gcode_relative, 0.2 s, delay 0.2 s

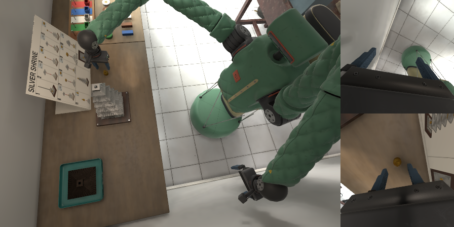R 874 -386 69, 1 0 -100, 92 -38 1, 54. L 439 455 131, 0 0 -100, 0 -100 0, 110. Base. Camera 772 230 880, -19 -25 -95, -92 38 9

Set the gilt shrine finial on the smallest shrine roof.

T1 G91 G1 X-0.3 Y0.8 Z-10.7
